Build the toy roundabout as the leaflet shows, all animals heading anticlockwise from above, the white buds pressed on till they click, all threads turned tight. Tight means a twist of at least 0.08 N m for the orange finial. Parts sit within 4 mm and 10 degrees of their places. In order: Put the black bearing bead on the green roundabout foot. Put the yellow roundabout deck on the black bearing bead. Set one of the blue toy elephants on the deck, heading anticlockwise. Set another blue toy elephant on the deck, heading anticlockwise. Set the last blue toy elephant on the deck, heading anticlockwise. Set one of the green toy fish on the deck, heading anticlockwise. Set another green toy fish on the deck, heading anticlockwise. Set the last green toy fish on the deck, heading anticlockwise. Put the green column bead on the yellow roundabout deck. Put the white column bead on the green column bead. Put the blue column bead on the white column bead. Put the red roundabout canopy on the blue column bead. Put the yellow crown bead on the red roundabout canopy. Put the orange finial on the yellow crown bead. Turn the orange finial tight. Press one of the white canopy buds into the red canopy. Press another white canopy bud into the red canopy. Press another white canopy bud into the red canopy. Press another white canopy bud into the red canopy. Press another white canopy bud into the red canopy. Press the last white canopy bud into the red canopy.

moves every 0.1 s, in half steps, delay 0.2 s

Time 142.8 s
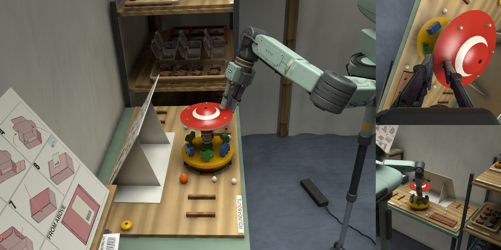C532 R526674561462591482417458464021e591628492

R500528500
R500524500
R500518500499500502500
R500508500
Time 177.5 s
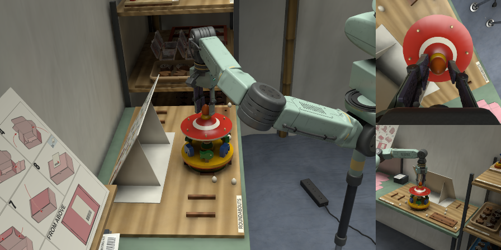C532 R508669551500600499577500437037e540623468

R500500500500500500487
hold
hold
hold
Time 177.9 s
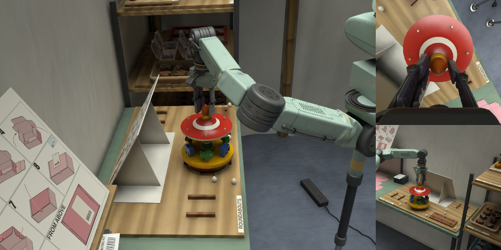C532 R508669551500600499577500437036e540624468

hold
hold
R500500500500510500500
R500500500500552500500
R500500500500594500500
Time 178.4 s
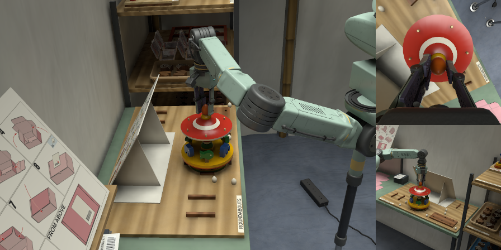C532 R508669551500600499577500437028e540624468

R500500500500612500500
R500500500500616500500
R500500500500612500500
R500500500498612499500
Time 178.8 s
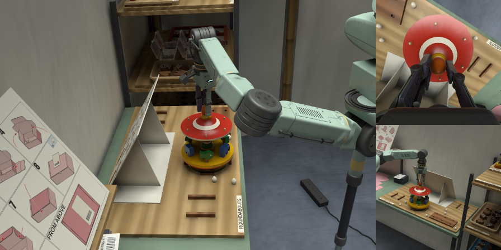C532 R507669551500600499528500404028e538628468

R500500500498616499500e496506503
R500500500501614498500
R500500500500612500500e502494501
R500500500498614499500
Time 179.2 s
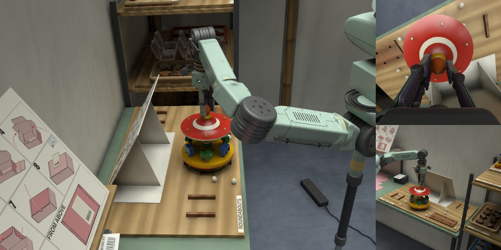C532 R507669551500600499445499416028e536633469

R501500498500612500500e498506499
R501500498500614500500e503492499
R500500500498614499500
R498500499498614499500e501496503
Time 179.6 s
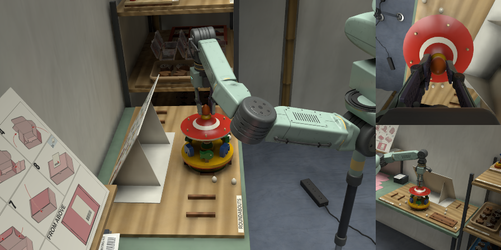C532 R508669551500600500401500487028e535633469

R498500499500616500500e501498498
R498500499500616500500
R500500500500616500500e501494503
R500500500500616500500
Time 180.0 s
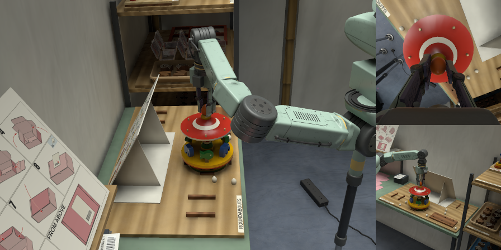C532 R508669551500600500426500567028e536633469

R498500499500614500500e502494501
R498500499498614499500e503494499
R500500500500614500500
R500500500500616500500e497508501
